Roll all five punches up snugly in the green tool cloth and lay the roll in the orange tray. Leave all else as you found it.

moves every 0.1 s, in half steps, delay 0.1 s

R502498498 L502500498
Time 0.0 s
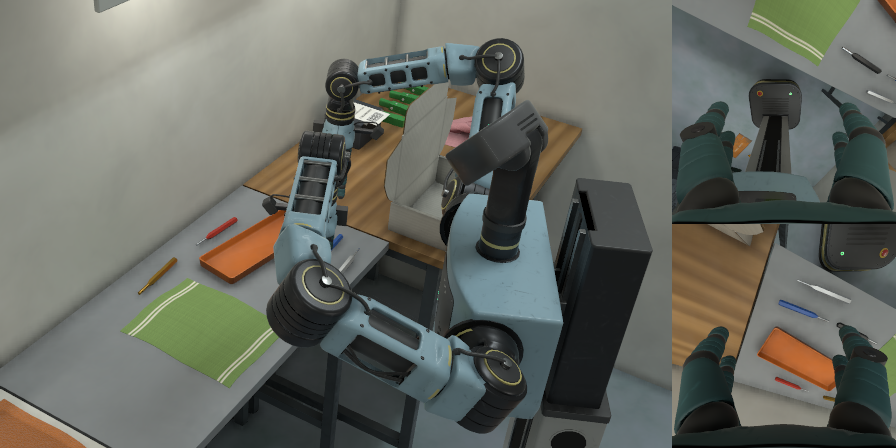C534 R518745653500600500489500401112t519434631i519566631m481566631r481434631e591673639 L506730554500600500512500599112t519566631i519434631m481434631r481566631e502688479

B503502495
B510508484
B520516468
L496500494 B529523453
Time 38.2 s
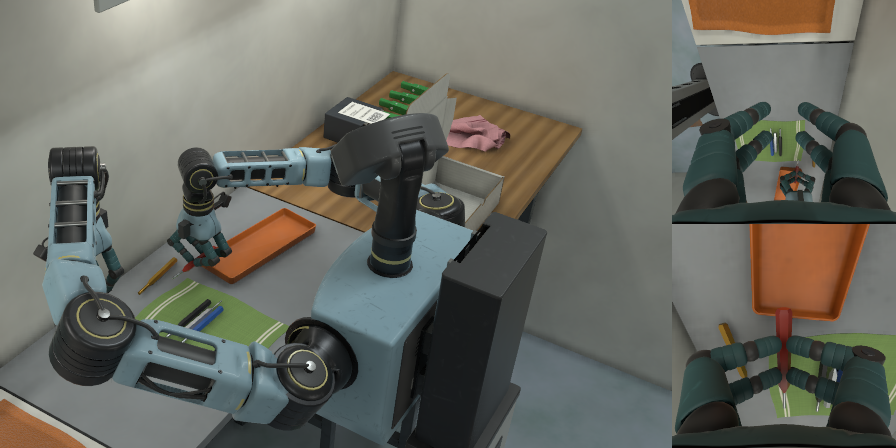C534 R450775609500600501583501444003t519491608i519510609m481510608r481490608e524726627 L415730534500600500416500554027t519522631i519478631m481478631r481522631e434692462

R481510376i500489491m500489491r500511491
R486528406500496500500
R493542440500498500500t500508494i500488490m500488490r500512490
R497550472
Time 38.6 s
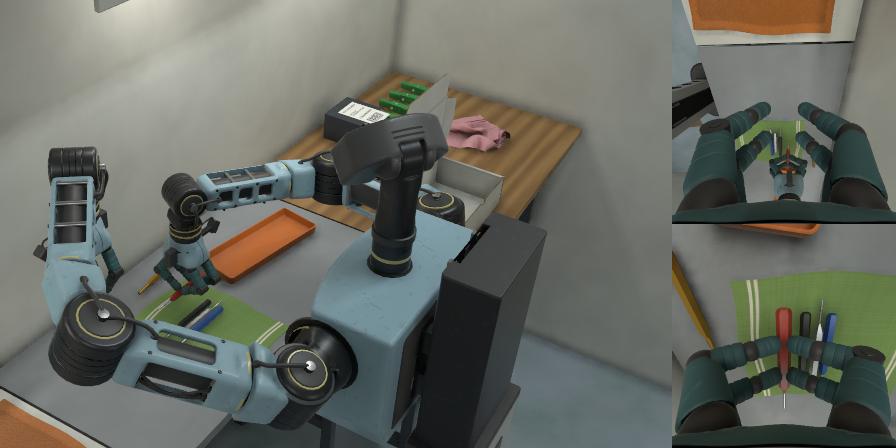C534 R446777589500600500584500445003t519491608i519510608m481510608r481490608e516727621 L414730534500600500416500554027t519522631i519478631m481478631r481522631e434692462

R502546488t500509493i500487489m500487489r500513489
R508530492
R516516490i500486488m500486488r500514488
R522504487
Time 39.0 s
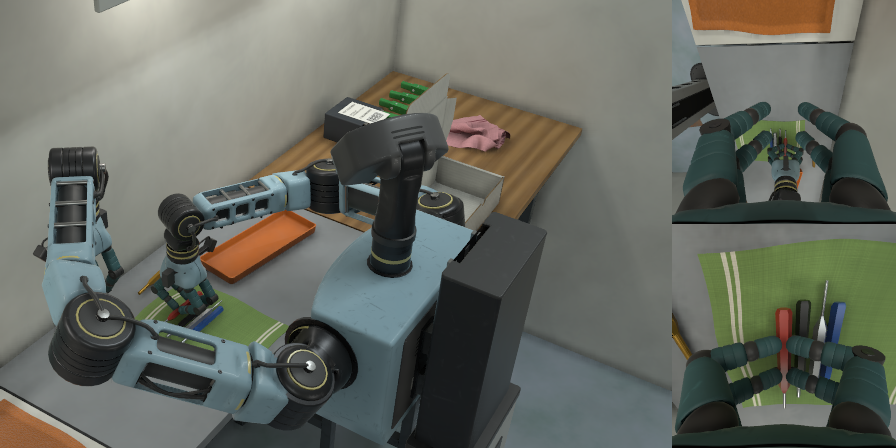C534 R446785585500600500584500446003t519491608i519510608m481509608r481491608e514731619 L414730534500600500416500554027t519522631i519478631m481478631r481522631e434692462

R524500487t500510492i500485487m500485487r500515487
R520498490
Rt500511491i500484486m500484485r500516486
R508492496
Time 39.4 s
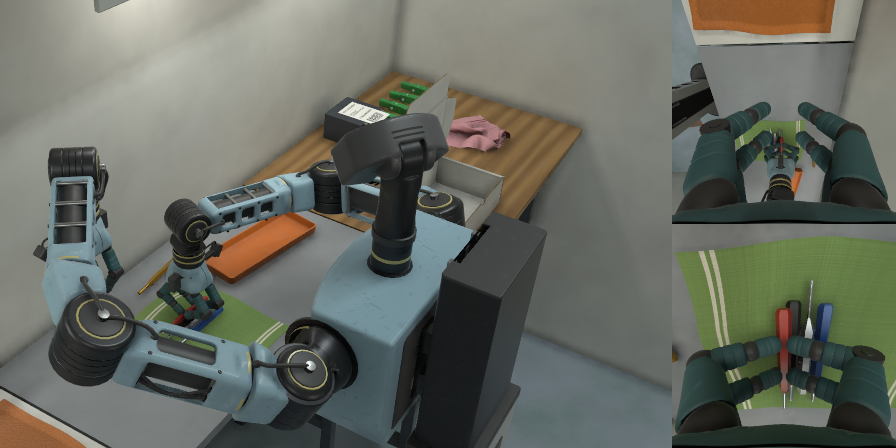C534 R449785583500600500584500446003t519491608i519510608m481509608r481491608e516731620 L414730534500600500416500554027t519522631i519478631m481478631r481522631e434692462

R506486496i500483484m500483484r500516484
R514486492
R522492487t500512490i500482484m500482483r500517484
R520500488
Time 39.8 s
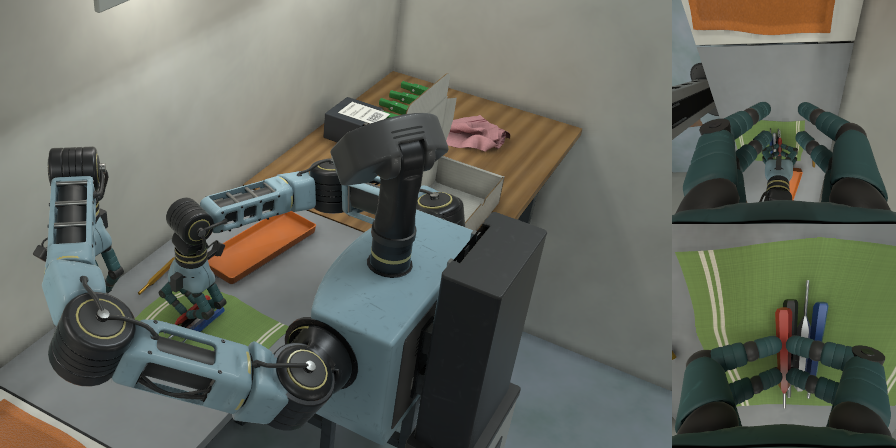C534 R450784582500600500584500446003t519491608i519509608m481509608r481491608e516731621 L414730534500600500416500554027t519522631i519478631m481478631r481522631e434692462

R514506494
hold
hold
R502500498
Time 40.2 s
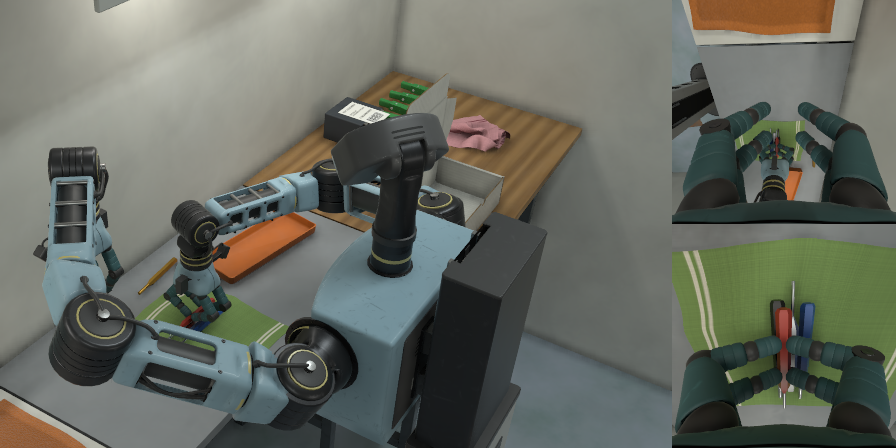C534 R452785581500600500584500446003t519491608i519509608m481509608r481491608e517732621 L414730534500600500416500554027t519522631i519478631m481478631r481522631e434692462

hold
hold
hold
R502500500
R504500502
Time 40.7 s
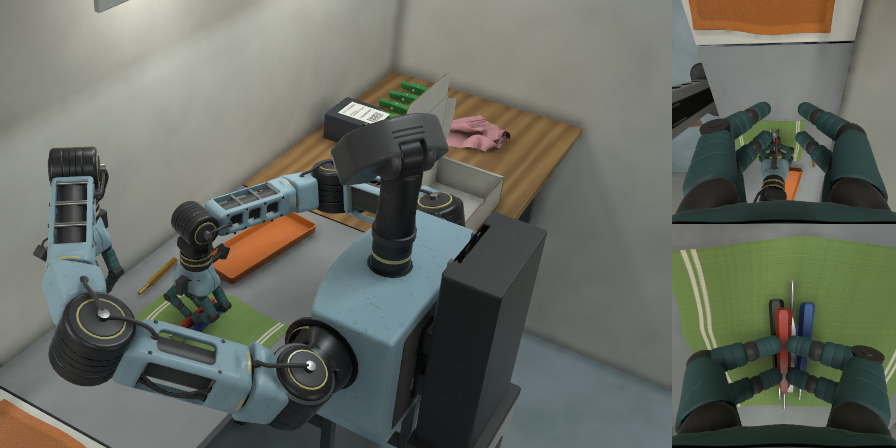C534 R452785581500600500584500446002t519491608i519509608m481509608r481491608e517732621 L414730534500600500416500554027t519522631i519478631m481478631r481522631e434692462

hold
hold
hold
hold
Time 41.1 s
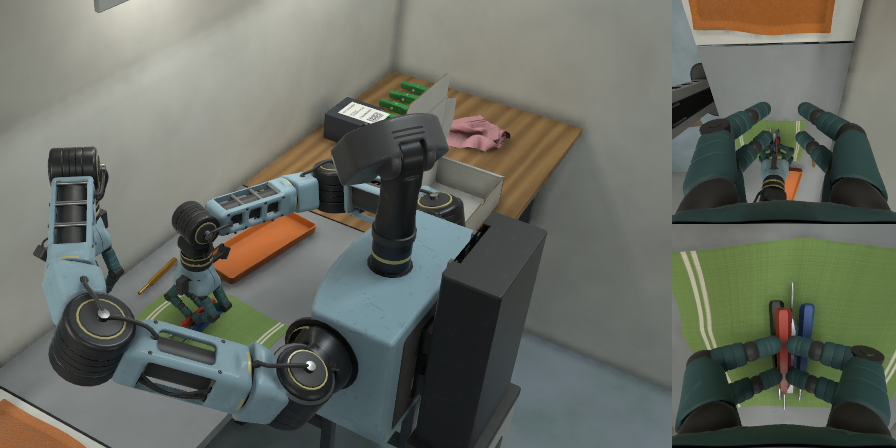C534 R452785581500600500584500446002t519491608i519509608m481509608r481491608e517732621 L414730534500600500416500554027t519522631i519478631m481478631r481522631e434692462

Rt500507495i500490492m500490492r500510492
Rt500500501i500499500m500499500r500500501
Rt500498500i500502500m500502500r500498500
Rt500495500i500504500m500504500r500496500
Rt500489500i500511500m500511500r500489500
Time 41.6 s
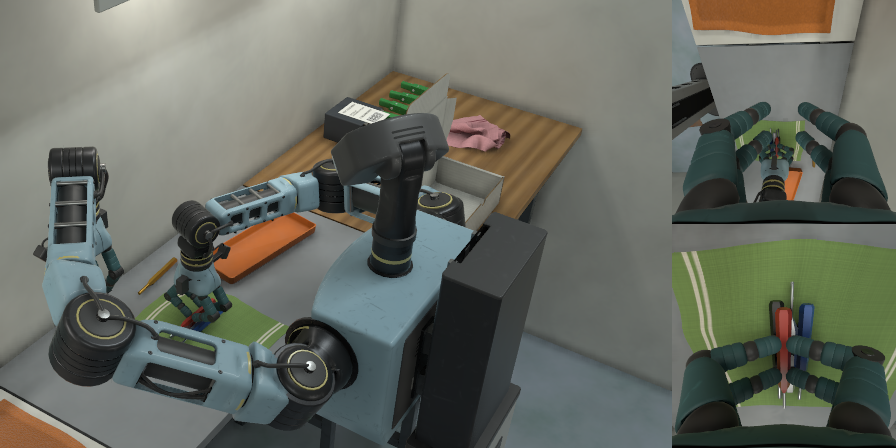C534 R452785581500600500584500446004t519490609i519510609m481510609r481490609e517732621 L415730534500600500416500554027t519522631i519478631m481478631r481522631e434692462

Rt500479505i500522505m500522505r500477505
Rt500474516i500531519m500532519r500469520
Rt500477520i500526521m500526521r500474521
Rt500487515i500522518m500522518
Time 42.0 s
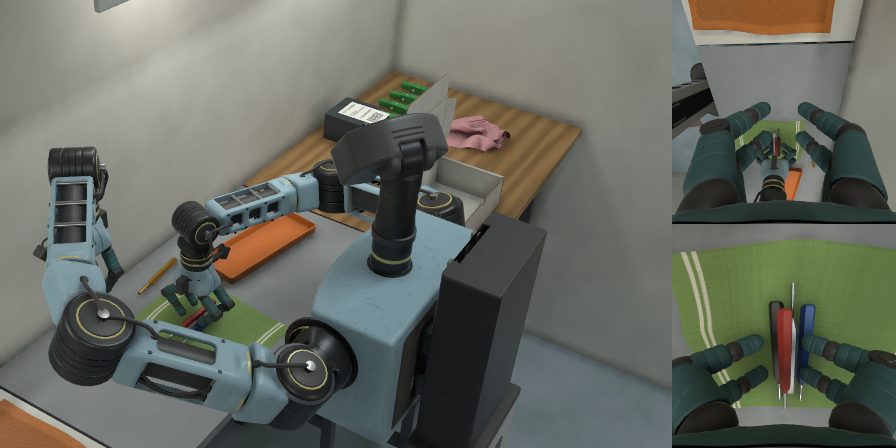C534 R452784581500600500584500446040t519470616i519526614m481526614r481471616e517731621 L414730534500600500416500554027t519522631i519478631m481478631r481522631e434692462

Rt500495507i500516510m500516510
Rt500496503i500508504m500508504r500496503
Rt500496502r500497502
Rt500496501
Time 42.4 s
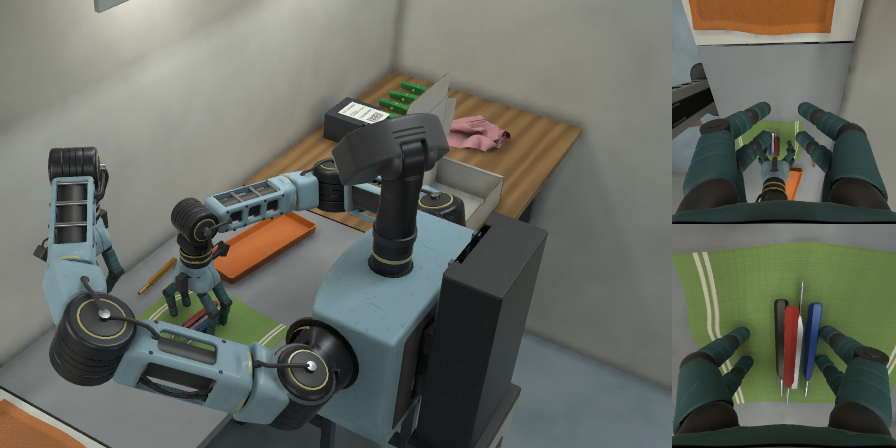C534 R452783581501600500584499446073t519457631i519545632m481546632r481456631e517731621 L414730534500600500416500554027t519522631i519478631m481478631r481522631e434692462

Rt500495501i500505500m500505500
R502500500t500496500r500497500
R502474500t500501500i500501500m500501500r500502500
R496446512t500507499i500492499m500492499r500511499
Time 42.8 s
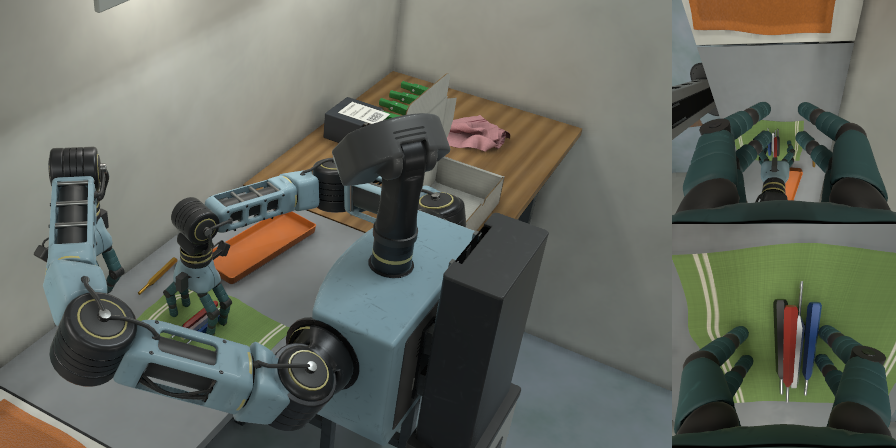C534 R452783581500600500584500446074t519455632i519545633m481545633r481455632e517731621 L415730534500600500416500554027t519522631i519478631m481478631r481522631e434692462

R485420532t500515498i500479498m500480498r500522498
R471424561500498500500t500520497i500471495m500471495r500529495
R454448593500496500500t500492500i500507499m500507499r500490500
R443474615500496500500
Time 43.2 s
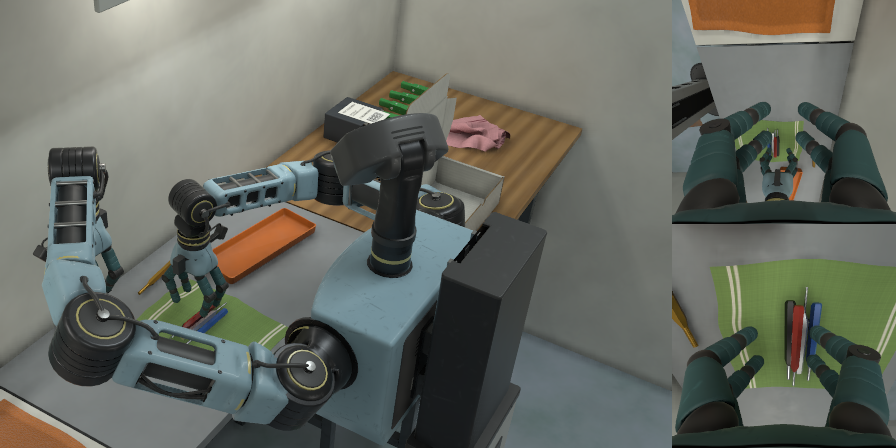C534 R450774585500600500584500446045t519468630i519530631m481530631r481473630e517727622 L415730534500600500416500554027t519522631i519478631m481478631r481522631e434692462

R437490630500496502500
R443508619
R454526595502498502500
R471532563
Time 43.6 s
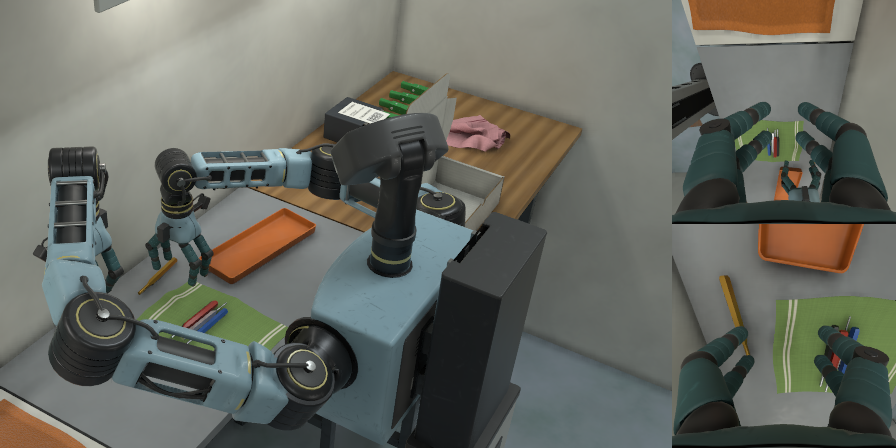C534 R440771604500600499585499448074t519454631i519544631m481544631r481456631e515723621 L414730534500600500416500554027t519522631i519478631m481478631r481522631e434692462

R485524534
hold
R500504504
hold
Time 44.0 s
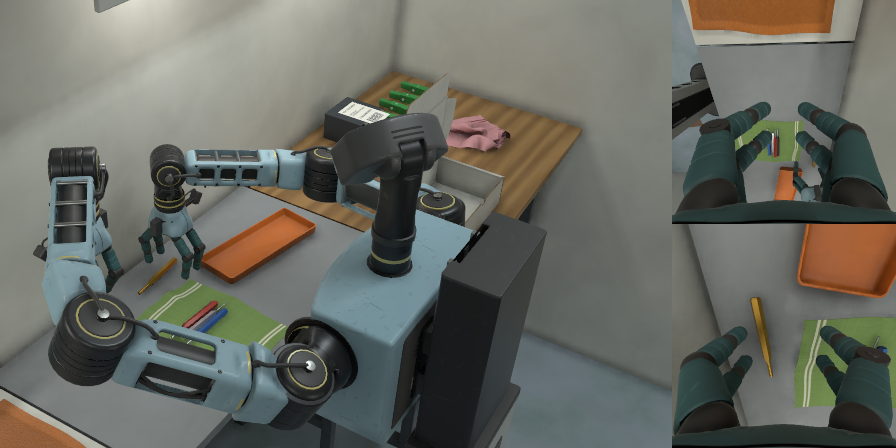C534 R436775612500600500586499448075t519454631i519545631m481546631r481454631e513724619 L414730534500600500416500554027t519522631i519478631m481478631r481522631e434692462

hold
R500514502498500496500
R500528502494500492500
R502536502494500492500
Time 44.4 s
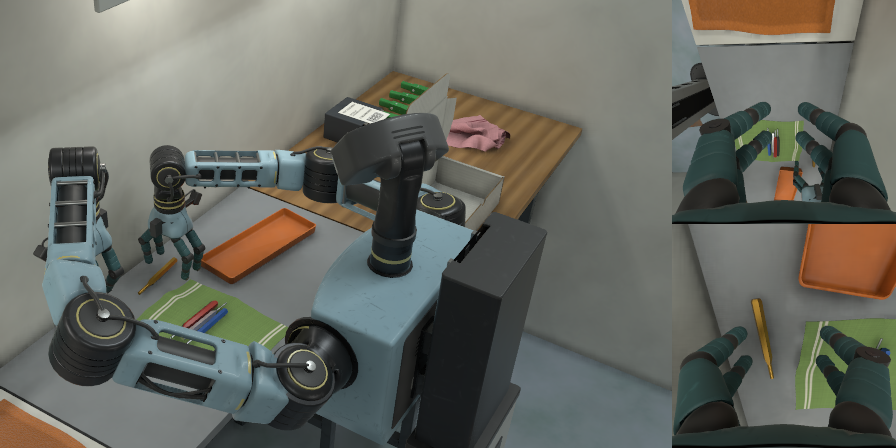C534 R436776612501600499585499448076t519454631i519546631m481546631r481454631e513724619 L415730534500600500416500554027t519522631i519478631m481478631r481522631e434692462

R506536498
R514526492
R524514487
R530504483
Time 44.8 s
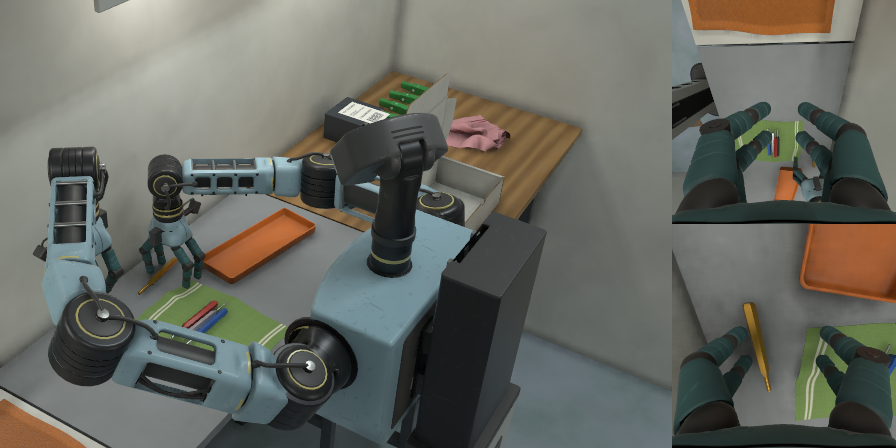C534 R437782612504600497585495448076t519454631i519546631m481546631r481454631e511726617 L414730534500600500416500554027t519522631i519478631m481478631r481522631e434692462

R530498483
R512488494502498500500
R488478508502500502500
R466478521504500506500
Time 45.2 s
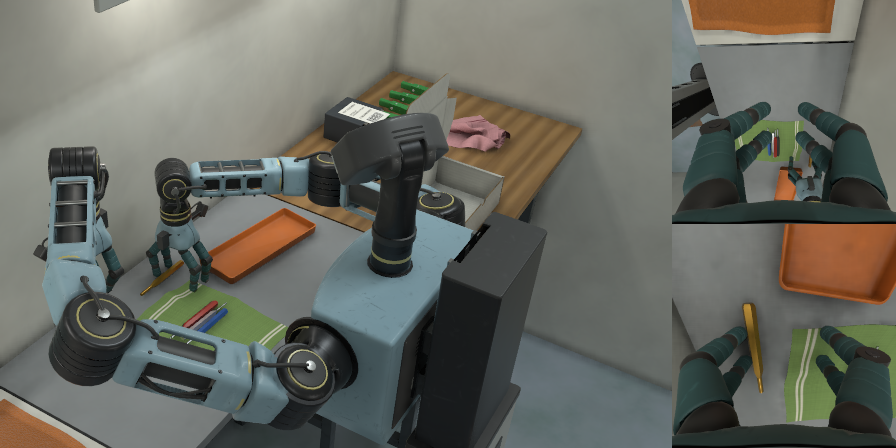C534 R440781610504600498586496448076t519454631i519546631m481546631r481454631e515727620 L415730534500600500416500554027t519522631i519478631m481478631r481522631e434692462

R455484527504500508500
R464492521
hold
R494498506
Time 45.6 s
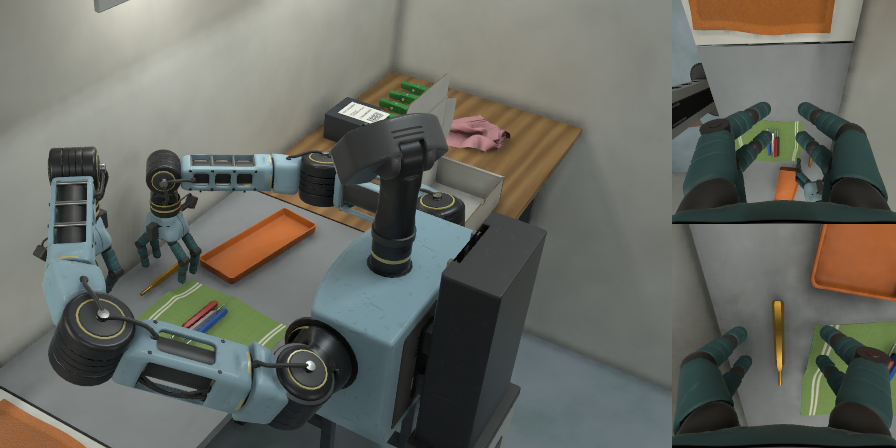C534 R434779614501600499586499448076t519454631i519546631m481546631r481454631e511725617 L414730534500600500416500554027t519522631i519478631m481478631r481522631e434692462

hold
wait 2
Rt500507493i500489487m500489487r500510488
Rt500514485i500486484m500485484r500513485
Rt500516483i500485483m500485483r500516483
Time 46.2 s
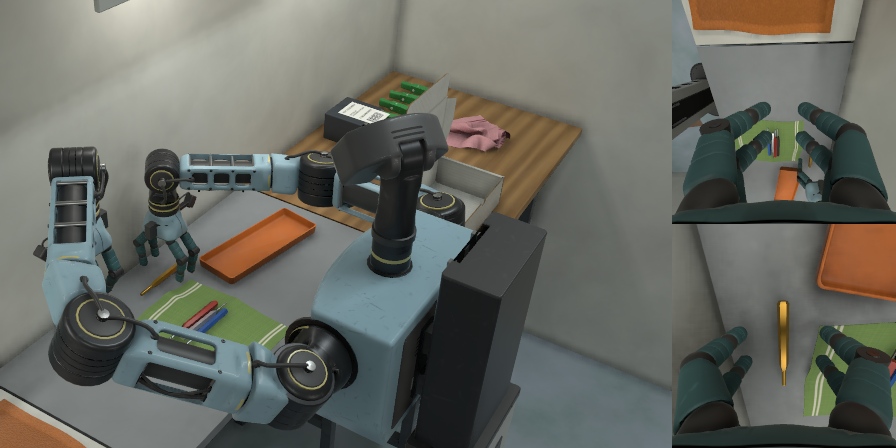C534 R433779614500600500586500448072t519455630i519543629m481543629r481456630e510725616 L414730534500600500416500554027t519522631i519478631m481478631r481522631e434692462

Rt500512486i500489487m500489487r500512487
Rt500509491i500491491m500492491r500509491
Rt500508495i500492495m500492495r500508494
Rt500502499i500497499m500497499r500503498
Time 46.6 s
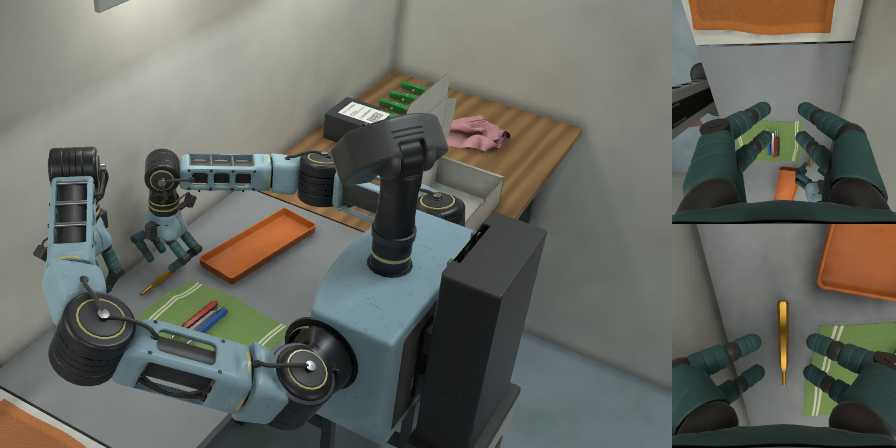C534 R433779614500600500586500448037t519473612i519527612m481527612r481473612e510725616 L414730534500600500416500554027t519522631i519478631m481478631r481522631e434692462

Rt500506497i500490495m500490495r500510495
Rt500502499i500498499m500498499r500503499
Rt500507496i500491495m500491495r500509495
R502506498t500500501i500502501m500502501r500498501
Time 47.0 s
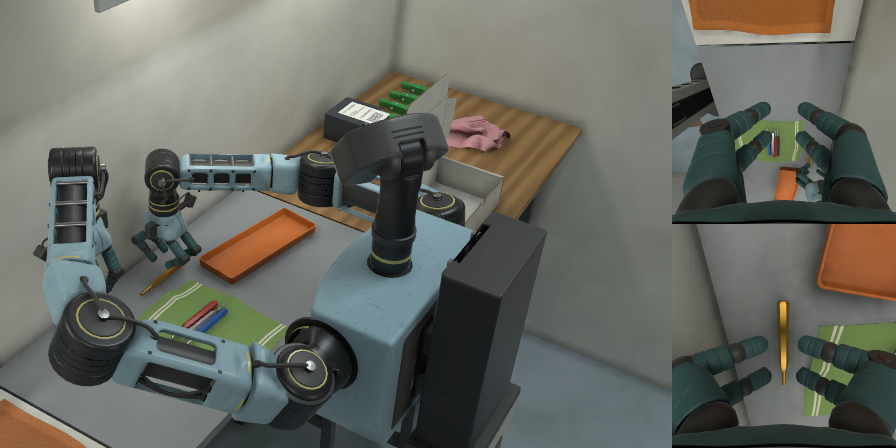C534 R433779614500600500586500448023t519479608i519519608m481519608r481481608e510725616 L414730534500600500416500554027t519522631i519478631m481478631r481522631e434692462

R502516498t500499501
R500528498
R500534500
R500536500m500501501
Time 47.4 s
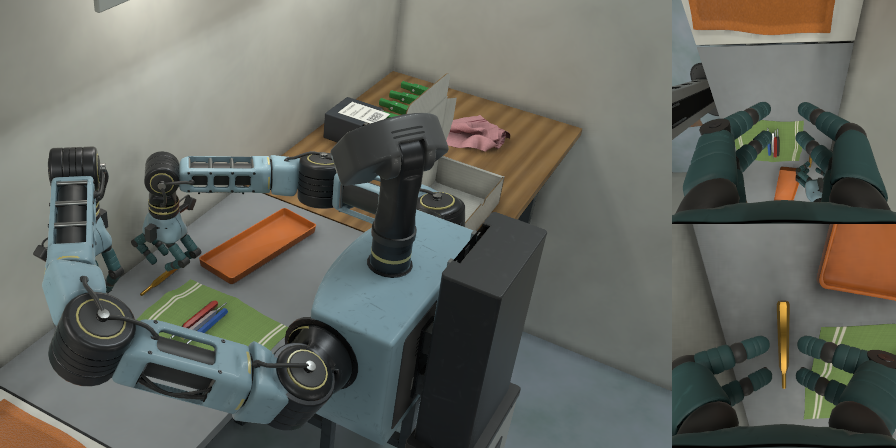C534 R433781614500600500586500448024t519480609i519520608m481520608r481480609e510726616 L414730534500600500416500554027t519522631i519478631m481478631r481522631e434692462

R502536500
R502530500
hold
hold
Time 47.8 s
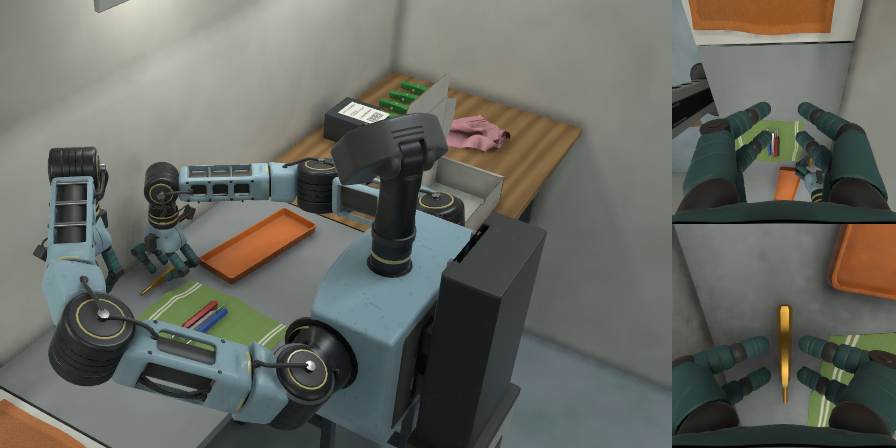C534 R433787614500600500586500448025t519479609i519521609m481521609r481479609e509728615 L414730534500600500416500554027t519522631i519478631m481478631r481522631e434692462

hold
hold
Rt500505500i500495500m500495500r500505500
hold
Rt500505500m500495500r500505500
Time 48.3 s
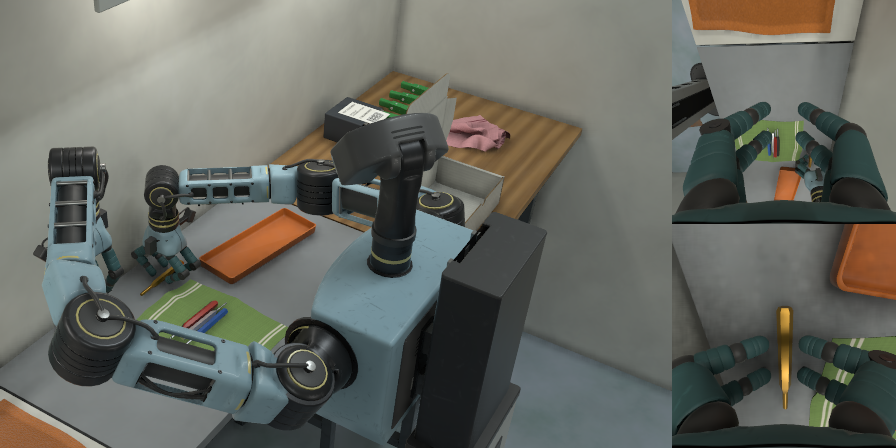C534 R433788614500600500586500448024t519480609i519520609m481520609r481480609e509729615 L414730534500600500416500554027t519522631i519478631m481478631r481522631e434692462

Rt500505500i500495500m500495500r500505500
Rt500505500i500496500m500495500r500505500
Rt500505500i500496500m500495500r500505500
Rt500505500i500496500m500495500r500505500
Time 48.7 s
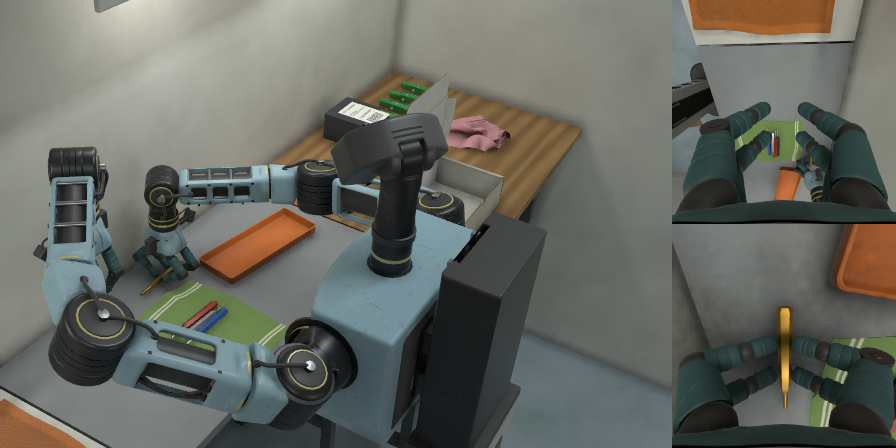C534 R433788614500600500586500448011t519487609i519514609m481514609r481486609e509729615 L414730534500600500416500554027t519522631i519478631m481478631r481522631e434692462

Rt500505500i500496500m500495500r500505500
Rt500499500i500500501m500500499r500502500
Rt500502498i500496497m500496497r500504497
R502498498
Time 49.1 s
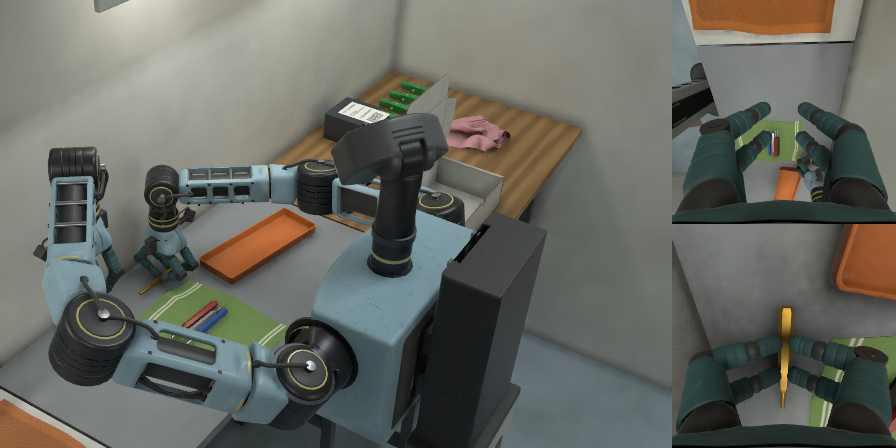C534 R433788614500600500586500448005t519491610i519512609m481511610r481490610e509729615 L415730534500600500416500554027t519522631i519478631m481478631r481522631e434692462

R502484498r500503497
R504466496
R512440488m500496497
R523426471t500503498i500496497r500504497
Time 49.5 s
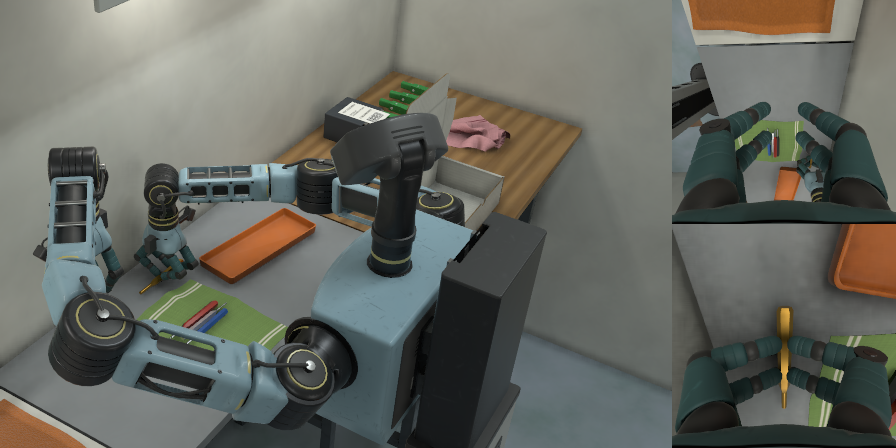C534 R433786614500600500586500448004t519491609i519511608m481510609r481490608e510728615 L414730534500600500416500554027t519522631i519478631m481478631r481522631e434692462

R545436445500502500500i500495497m500495497r500505497
R564458416i500495496m500494496r500505496
R580480398500502500500t500504497i500494496r500506496
R587492388500502500500i500493495m500493495r500506495
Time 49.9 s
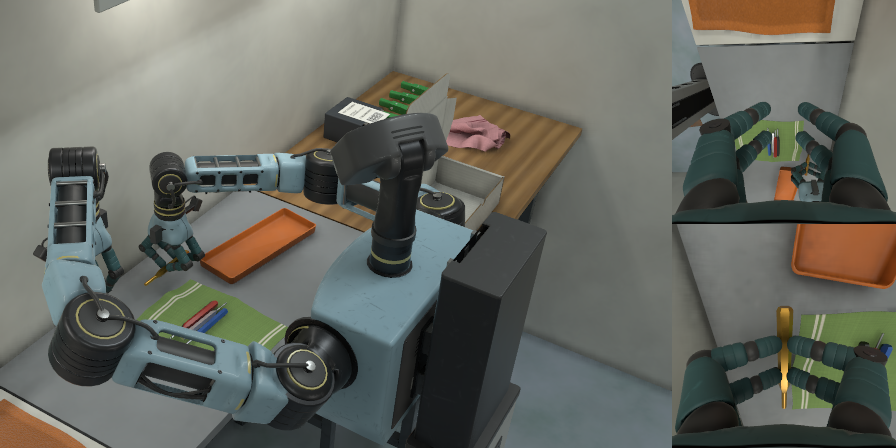C534 R438776607500600500585501448004t519491609i519511608m481510609r481490608e514725620 L414730534500600500416500554027t519522631i519478631m481478631r481522631e434692462

R589498384t500505497r500507495
R589500384498504498500
R585504390t500506496i500492494m500491494r500508494
R578514400
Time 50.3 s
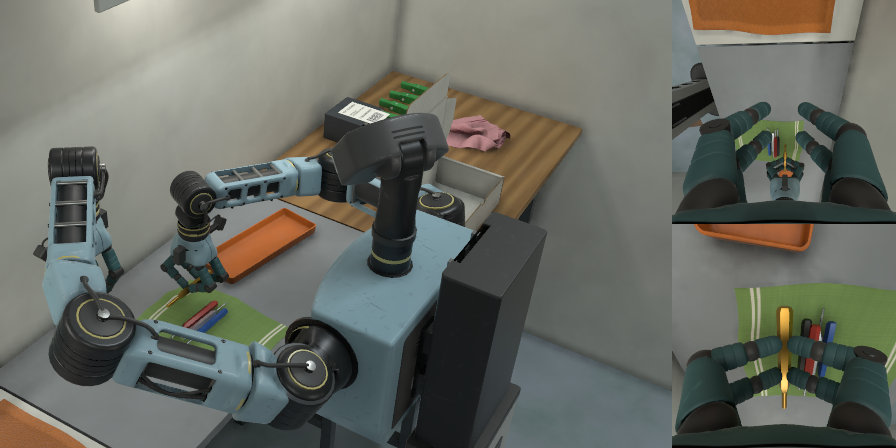C534 R451775589499600501585502447004t519491609i519511608m481510609r481490608e520727624 L415730534500600500416500554027t519522631i519478631m481478631r481522631e434692462

R558530425t500506495i500491493m500490493r500509493
R539546451
R521552473t500507495i500489492m500489492r500510492
R510546488
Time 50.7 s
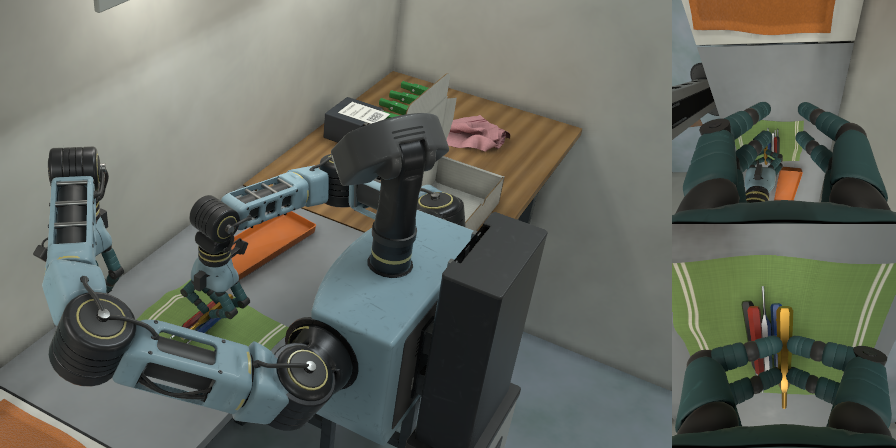C534 R461779576499600501584501446003t519491608i519510608m481510609r481491608e521730624 L415730534500600500416500554027t519522631i519478631m481478631r481522631e434692462

R504532496t500508494i500489491m500488491r500511491
hold
Rt500508493i500488490m500487490r500512490
hold
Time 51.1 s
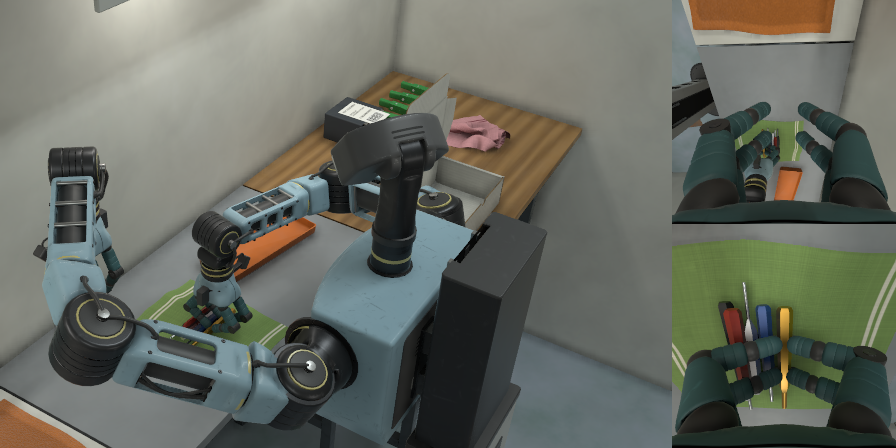C534 R462786575500600500584500446003t519491608i519510608m481510609r481491608e521733624 L414730534500600500416500554027t519522631i519478631m481478631r481522631e434692462

Rt500509493i500487489m500486489r500513489
hold
Rt500505496i500492494m500492494r500507494
R502496500t500499500i500500499m500500499r500499500
R502484500t500498500i500502500m500502500r500498500
R502468500t500496500i500505500m500505500r500496500
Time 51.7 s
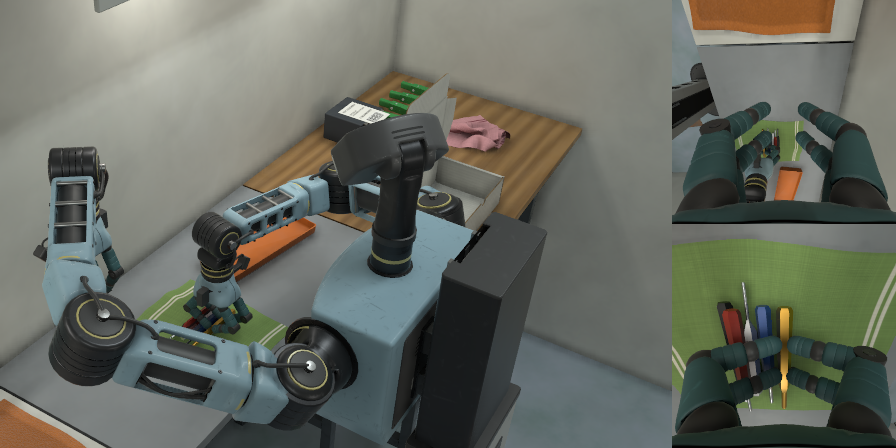C534 R462786575500600500584500446004t519490608i519511608m481510609r481490608e521733624 L414730534500600500416500554027t519522631i519478631m481478631r481522631e434692462

R500448500t500495500m500505500r500495500
R492430502t500495500m500504500
R480430508i500502501
R468444513t500498501r500498501
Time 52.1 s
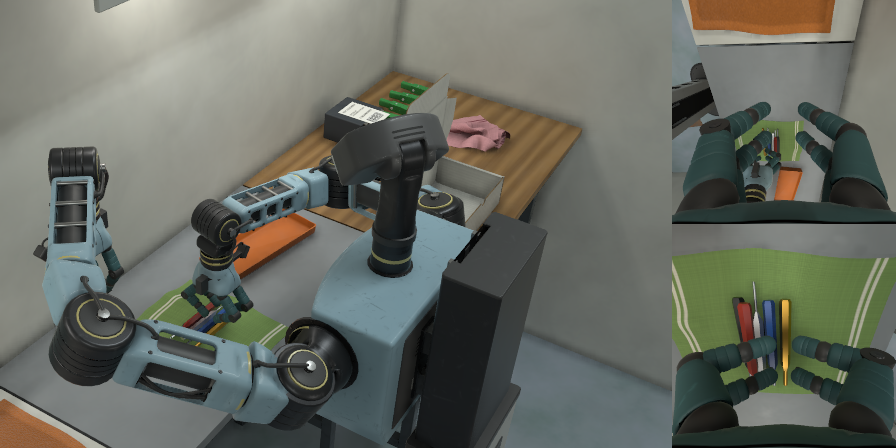C534 R462777575500600500584500446014t519485608i519515608m481515608r481485608e520731624 L415730534500600500416500554027t519522631i519478631m481478631r481522631e434692462

R468466515
R478482509
hold
R498498502m500501501
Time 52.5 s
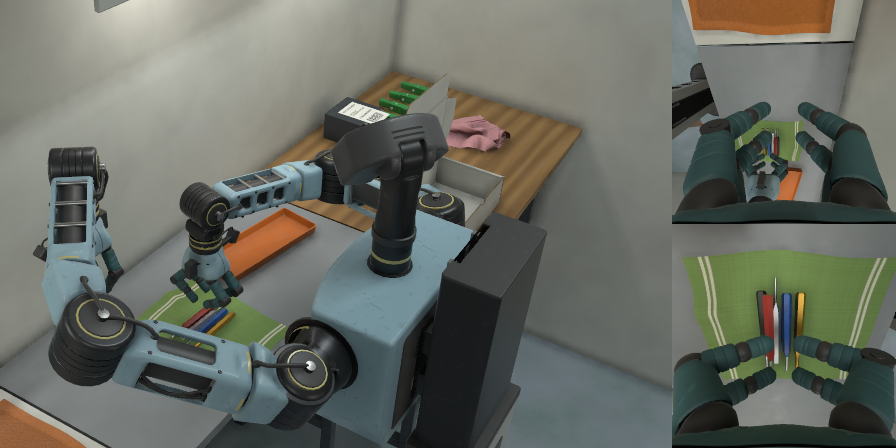C534 R457772577500600500584500446016t519484609i519516609m481515609r481484609e517727623 L414730534500600500416500554027t519522631i519478631m481478631r481522631e434692462

hold
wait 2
Rt500495507i500506507m500506507r500494507
Rt500480518i500521519m500521519r500479519
Rt500464521i500539522m500538522r500461522
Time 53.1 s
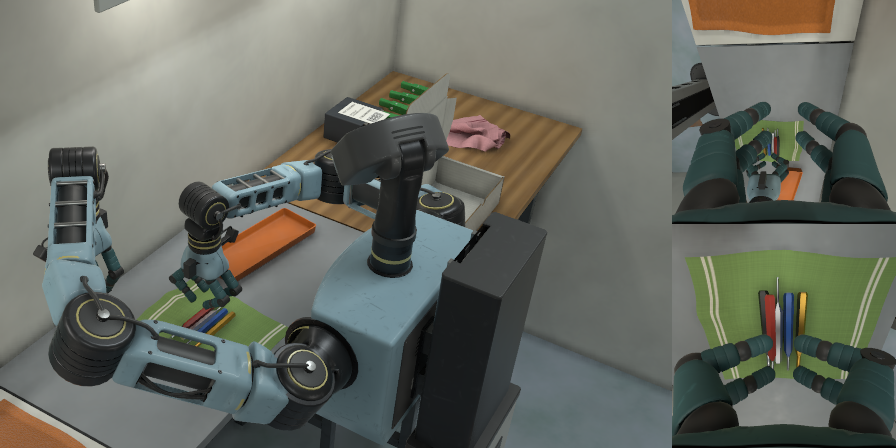C534 R457772577500600500584500446021t519481614i519518613m481519613r481481613e517727622 L414730534500600500416500554027t519522631i519478631m481478631r481522631e434692462

Rt500459514i500540516m500540515r500460515
Rt500472505i500533505m500532505r500468505
Rt500485500
Rt500494499
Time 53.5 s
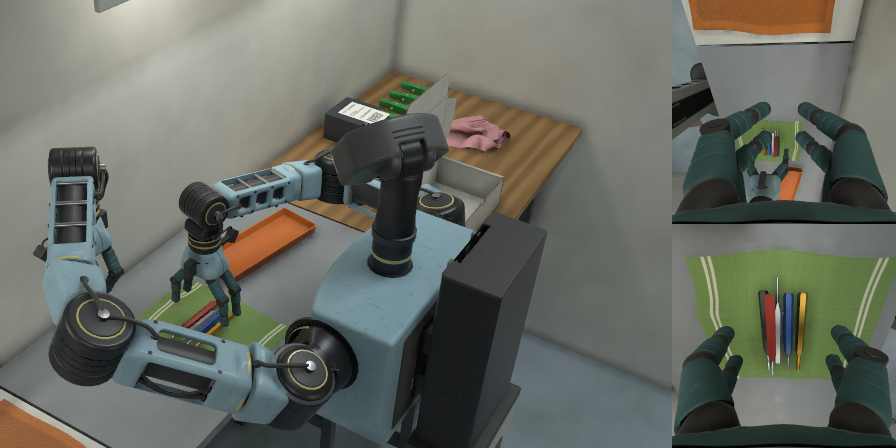C534 R457772577500600500584500446107t519438632i519561632m481561632r481439632e517727622 L414730534500600500416500554027t519522631i519478631m481478631r481522631e434692462

hold
Rt500505500i500494500m500494500r500506500
R502504500t500512500i500488500m500488500r500512500
R502512500i500488500
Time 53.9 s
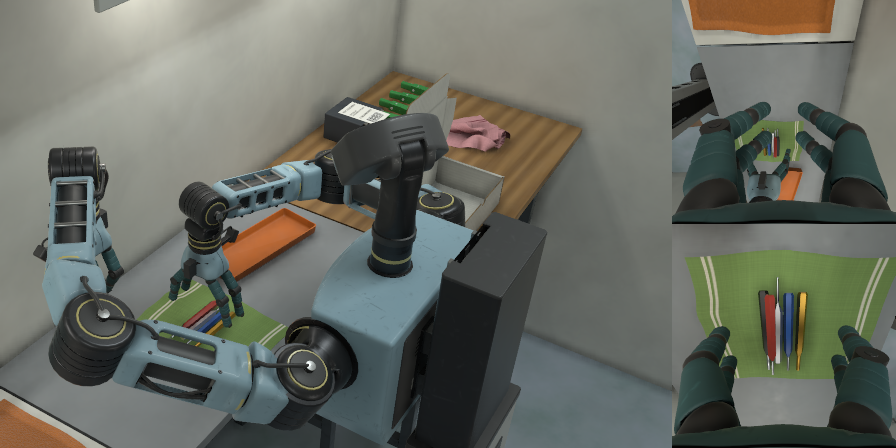C534 R457772577500600500584500446109t519437632i519563631m481562632r481438632e517727622 L414730534500600500416500554027t519522631i519478631m481478631r481522631e434692462

R502518500t500510499i500489499m500490499r500510499
R500520500t500505500i500497500m500497500r500503500
R500520500t500508501i500487501m500487501r500513501
R502520500t500504500i500495500m500496500r500504500
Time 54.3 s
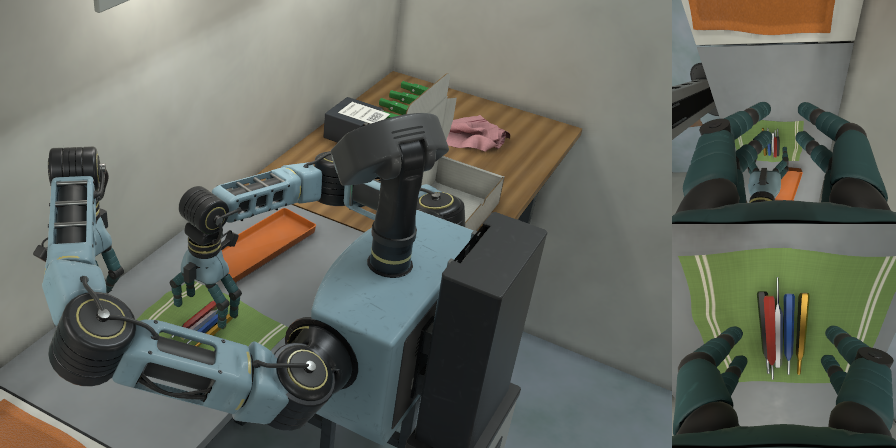C534 R456775577500600500584500446086t519449631i519551631m481552631r481448631e517728622 L414730534500600500416500554027t519522631i519478631m481478631r481522631e434692462

R502524500t500503500m500497500r500503500
R502530500t500507500i500490500m500490500r500510500
R502536500t500518499i500473497m500472497r500528497
R502536500t500504500i500493500m500493500r500506500
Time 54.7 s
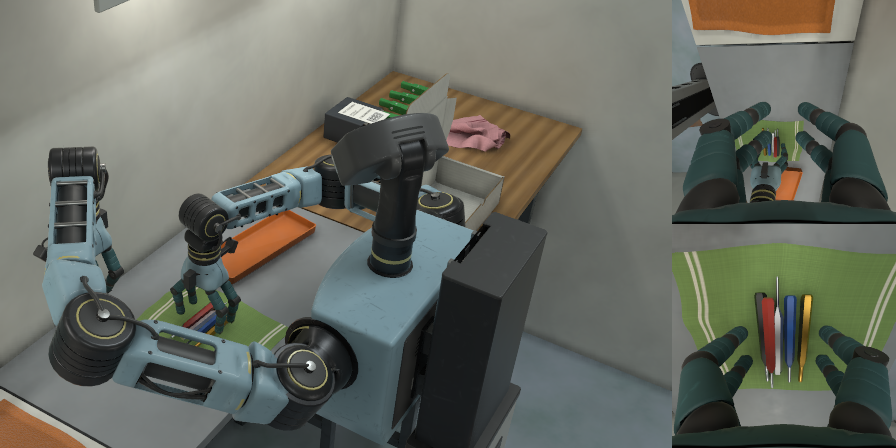C534 R456779577500600500584500446069t519457632i519542632m481542632r481458632e518730622 L414730534500600500416500554027t519522631i519478631m481478631r481522631e434692462

R502524500t500493499i500509499m500509499r500491499
Rt500489500i500518500m500518500r500482500
R502508500
Rt500498500i500505500m500505500r500495500
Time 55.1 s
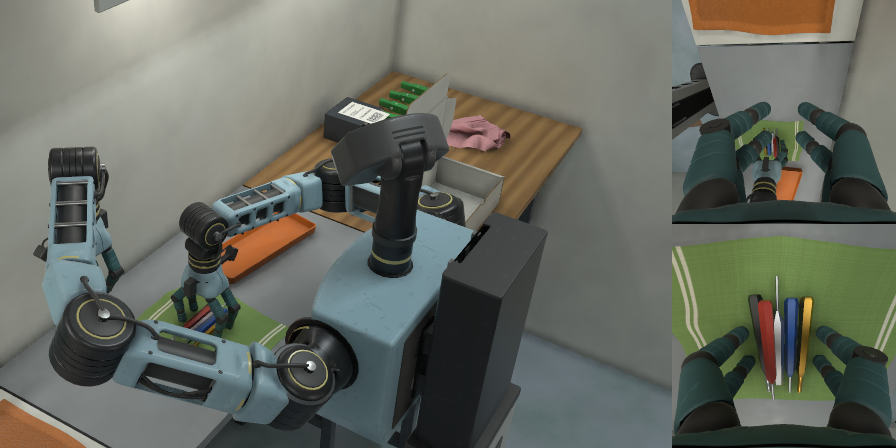C534 R456783577500600500584500446073t519455631i519544631m481544631r481456631e518732622 L414730534500600500416500554027t519522631i519478631m481478631r481522631e434692462

Rm500501500r500499500
Rr500501500
Rt500511500i500488500m500489500r500511500
hold
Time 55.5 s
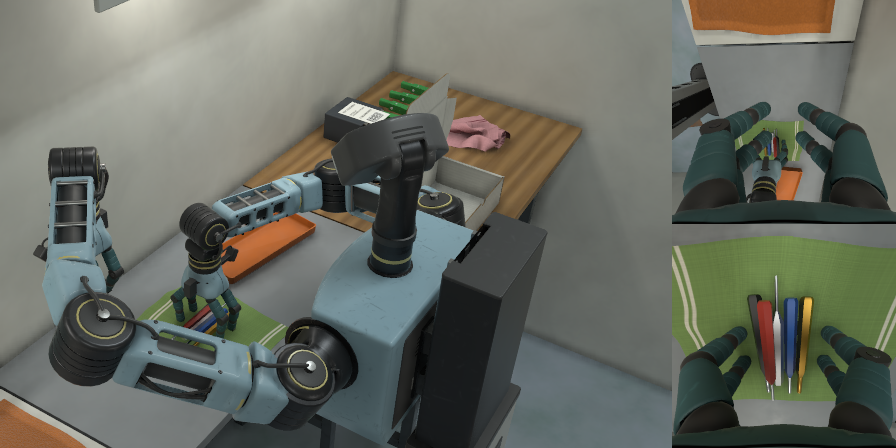C534 R457783577500600500584500446076t519454631i519546631m481547631r481453631e518732622 L415730534500600500416500554027t519522631i519478631m481478631r481522631e434692462

Rt500510500m500489500r500511500
Rt500501500i500497500m500497500r500503500
Rt500506499i500491499m500491499r500510499
Rt500507499i500490499m500491499
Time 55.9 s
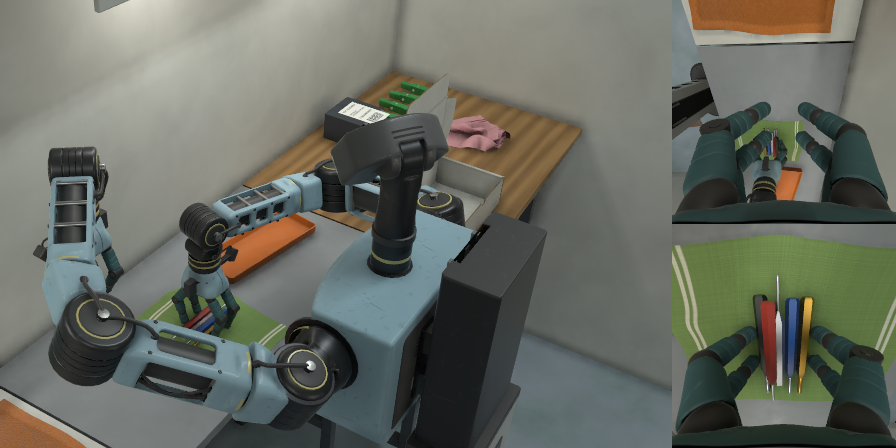C534 R456783577500600500584500446056t519464631i519536631m481536631r481463631e518732622 L414730534500600500416500554027t519522631i519478631m481478631r481522631e434692462

Rr500509499
Rt500506499i500492499m500492499r500508499
Rt500504499i500495499m500496499r500505499
Rt500501500i500498500m500499500r500502500
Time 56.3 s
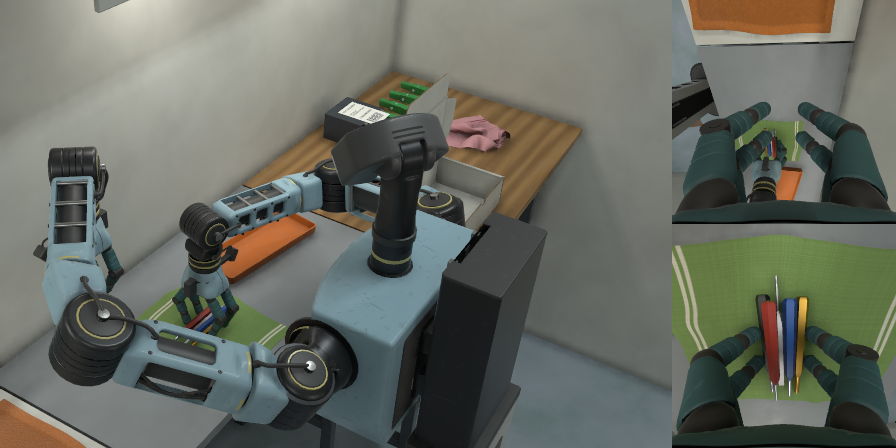C534 R456783577500600500584500446043t519470630i519529631m481529631r481470631e518732622 L414730534500600500416500554027t519522631i519478631m481478631r481522631e434692462

Ri500501500m500501500r500499500
Rt500499500m500502500r500498500
Rt500499500i500501500m500502500r500498500
Rt500501500i500499500m500499500r500501500
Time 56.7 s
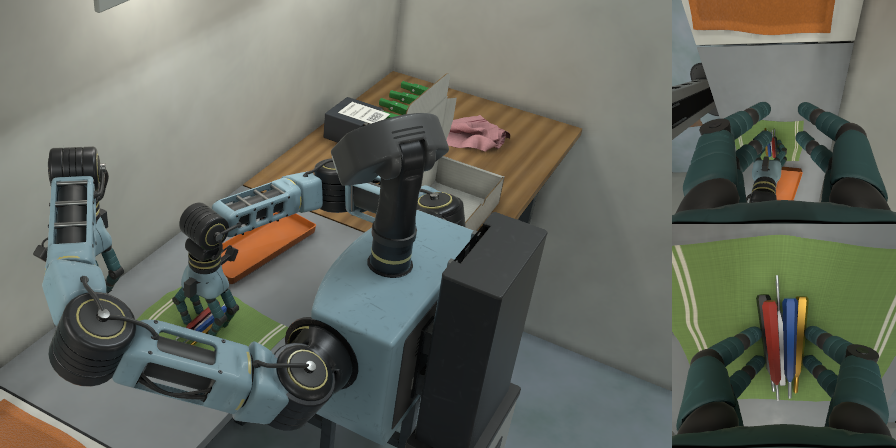C534 R456783577500600500584500446045t519469630i519530631m481530631r481469631e518732622 L414730534500600500416500554027t519522631i519478631m481478631r481522631e434692462

Rm500499500r500501500
Rt500500501i500501500m500501500r500499500
Rt500496501i500505501m500505501r500496501
Rt500494500i500507500m500507500r500493500
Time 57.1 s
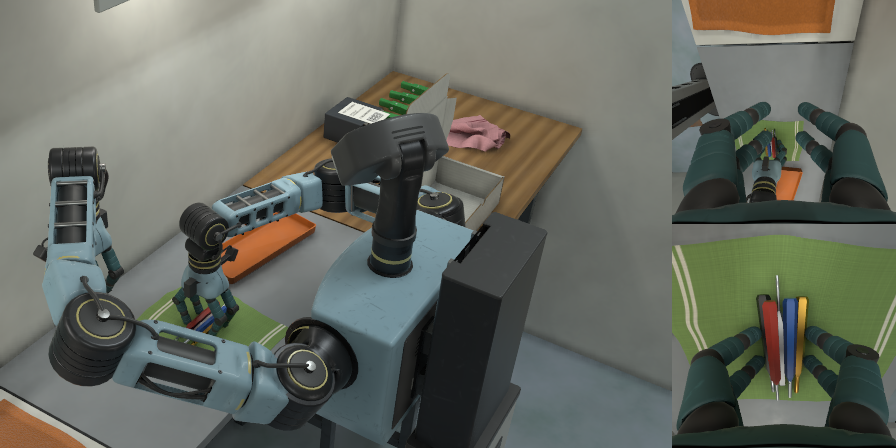C534 R456783577500600500584500446045t519469631i519530631m481531631r481469631e518732622 L414730534500600500416500554027t519522631i519478631m481478631r481522631e434692462

Rt500494500m500506500r500494500
Ri500504500
hold
hold
